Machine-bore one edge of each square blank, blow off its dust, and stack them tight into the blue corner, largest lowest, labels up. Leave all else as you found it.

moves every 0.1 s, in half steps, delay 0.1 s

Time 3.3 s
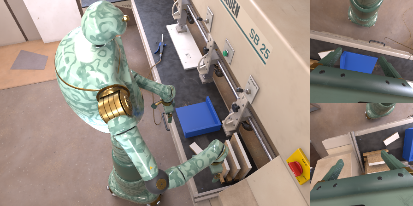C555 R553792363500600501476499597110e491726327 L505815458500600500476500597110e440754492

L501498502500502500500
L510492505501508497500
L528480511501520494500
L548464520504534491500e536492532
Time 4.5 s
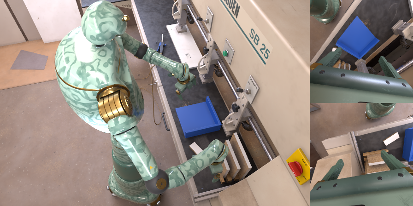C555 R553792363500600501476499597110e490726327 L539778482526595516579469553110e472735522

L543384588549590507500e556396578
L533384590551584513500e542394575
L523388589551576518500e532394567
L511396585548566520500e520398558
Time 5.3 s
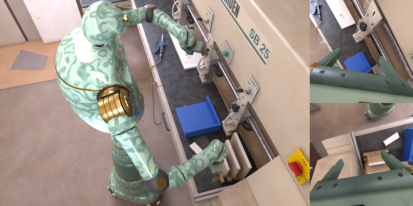C555 R553792363500600501476499597110e490726327 L546738514535584542586489450110e482699546

L495466529516516511500e495466515
L497482514509508506500e496482509
L498494504
L498500501500500500500
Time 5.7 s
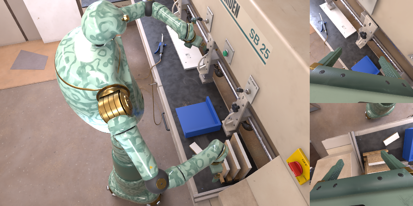C555 R553792363500600501476499597110e490726327 L545732519534582547581500441110e481692550

L500500500
hold
R488486500
R462458503499498498500
R456432509501486494500
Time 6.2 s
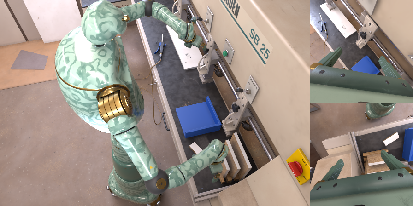C555 R551790363500600501476499597110e489723324 L545732519534582546581500441110e481692550

R487420513500464486500
R523416518501444478500
R547416522500436477500
R553412524500434477488
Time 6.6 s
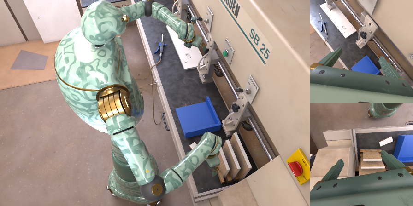C555 R550773366512599503449504586110e489716318 L545732519534582546581500441110e481692550

R553406524498430478500e523484502
R549402526496428479476
R547400527492426479500
R545398526490426480487
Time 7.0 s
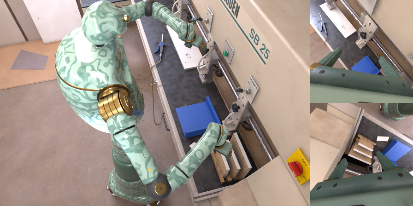C555 R562753371525596510415517550086e495712319 L545732519534582546581500441110e481692550

R541398528487426482500
R537396529482428483487
R531394528479430485500e557470535
R524392527478436488496e558462537
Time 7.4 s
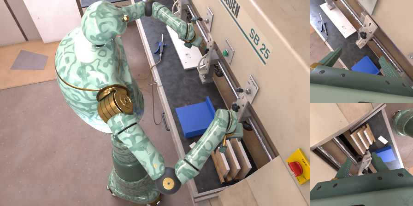C555 R570732377531594514405531498060e505706325 L545732519534582546581500441110e481692550

R520392528478444490500e558450537
R514394529480458494500e554440534
R508392532485480498500
R502392534494506501500
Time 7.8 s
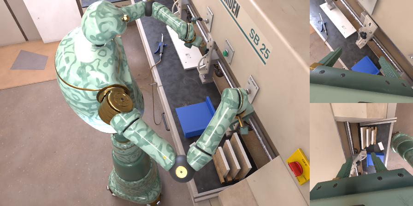C555 R574709383531594511415533459056e517694332 L545732519534582546581500441110e481692550

R494390536506534506500
R490408530513546506500e520400513
R492448514508530502500e506442506
R497482502504510500500e501482502
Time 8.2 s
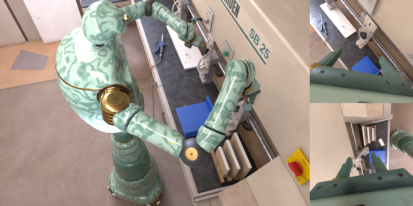C555 R573689389530595507407531480056e521675335 L545732519534582546581500441110e481692550

Re500500500
hold
R500500500
R499504503e498498497 L498504501e501500502
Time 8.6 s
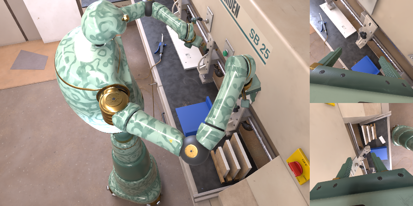C555 R573689389530595507407531482056e521675335 L545732519534582546581500441110e481692550

R497510502 L498510501
R497518499e497506495 L497518499e501510502
R499524498e497512495 L499522498e501516502
R501532497e498522497 L499532498e501526502
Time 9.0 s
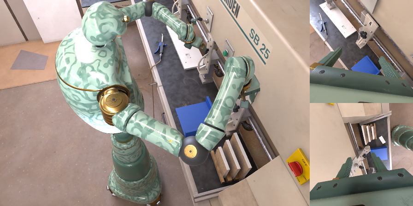C555 R573691390530595507407531481056e521676334 L545734519534582546581500441110e481692550

R500534500e498526497 L500536500e501530502
R498542501e498532497 L499542503e501534502
R498548501e498538497 L498548501e501540502
R498554501e497544495 L500552500e500544500
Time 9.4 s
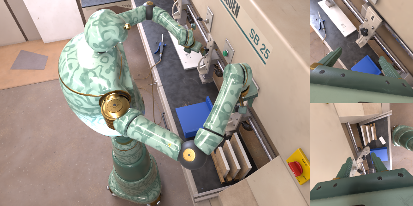C555 R573699389530595507407531481056e520681333 L545742519534582546581500441110e481699550

R498548501e498540497 L499548498e500542500
R499540498e499536498 L499540498e500536500
R499532498e499530498 L498532501e501530502
R498536501e499534498 L498536501e501534502
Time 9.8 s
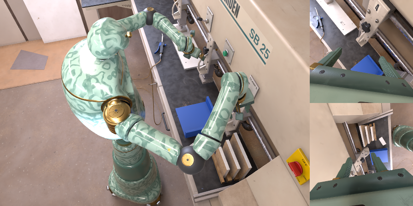C555 R573709389530595507407531481056e520690332 L545752519534582546581500441110e481707550

R498540501e500538500 L497542499e501540502
R500546500e499542498 L499548498e500544500
R499542498e499538498 L500540500e500538500
R499534498e500532500 L500532500e501532502
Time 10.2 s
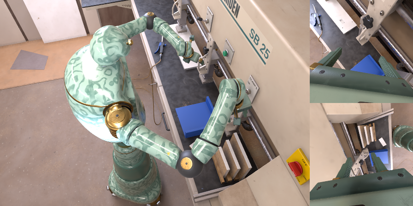C555 R573719389530595507407531481056e519700332 L545762519534582546581500441110e481717550

R498536501e500536500 L498536501e501536502
R498542501e500540500 L498544501e501540502
R498546501e500542500 L500546500e501542502
R500548500e499544498 L500548500e501544502
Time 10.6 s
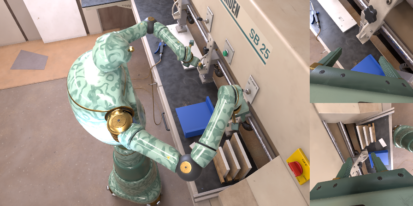C555 R573727389530595507407531481056e519708332 L545770519534582546581500441110e482725551

R500544500e500542500 L499544498e501544502
R499544498e502544499 L497544499e501544502
R497544499e502542499 L498544501e501540502
R498542501e502540499 L498544501e501538502
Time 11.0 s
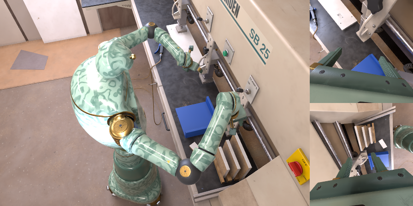C555 R573737389530595507407531481056e519717331 L545780519534582546581500441110e482734551

R500536500e502534499 L500536500e503536501
R500538500e502534499 L500536500e503536501
R499536498e502534499 L500534500e503534501
R499532498e502534499 L499534498e504532502
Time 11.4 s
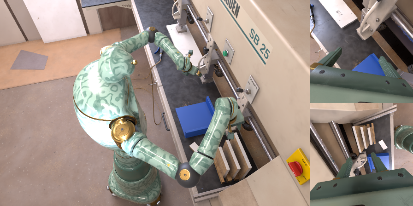C555 R573746390530595507407531481056e519725331 L545788519534582546581500441110e482742551

R497536499e502538499 L499538498e504536502
R498546501e502542499 L498546501e504542502
R500548500e502544499 L500546500e502544503
R500542500e503542501 L500542500e504542502
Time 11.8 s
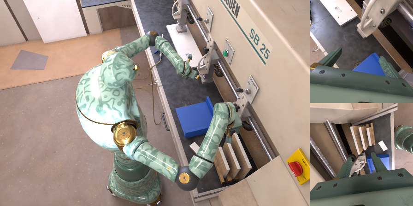C555 R573754389530595507407531481056e520733331 L545797519534582546581500441110e483750552

R500542500e504540500 L500542500e504540502
R498540501e502538499 L498540501e504538502
R498540501e503538498 L499540498e504538502
R500538500e503536498 L499538498e504536502
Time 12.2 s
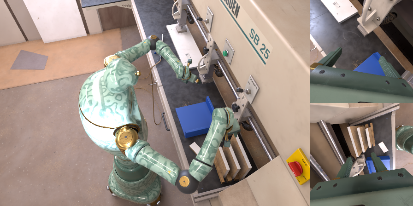C555 R573763390530595507407531481056e520741330 L545806519534582547581500441110e484758552

R500532500e503532501 L500532500e504530502
R499530498e503530501 L498530501498500501500e505530504
R497538499e503538498 L498538501e505536504
R498544501e503542498 L500544500e507540503
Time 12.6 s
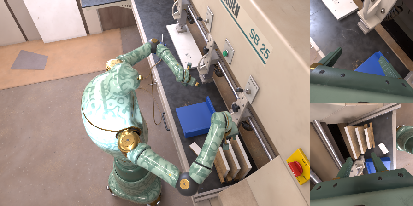C555 R574770389530595507407531482056e521749330 L545813519534582546581500441110e485765553

R500544500e503542498 L500544500e507540503
R500540500e503540498 L499542498e507538503
R497536499e503536498 L497536499e507534503
R497536499e503536498 L498536501e507532503
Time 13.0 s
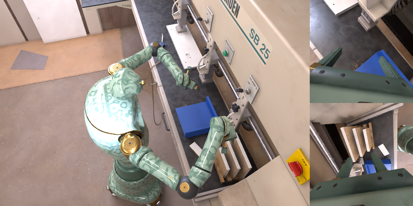C555 R574778390530595507407531481056e521755329 L546822519534582546581500441110e486772553

R497538499e503536498 L498536501e508532505
R500532500e504534500 L500532500e508530505
R500526500e506530501 L500526500e508526505
R499518498e504522500 L498518501e507516503
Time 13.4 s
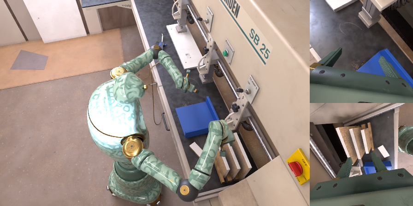C555 R573787390530595507407531481056e522764329 L545830519534582546581500441110e488779554

R497512499 L497510499
hold
L499502498
hold
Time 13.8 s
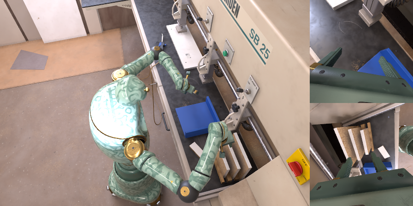C555 R573788389530595507407531481056e522766328 L545831519534582546581500441110e488780555

hold
hold
R536520508499500503500
R573540515499500506500
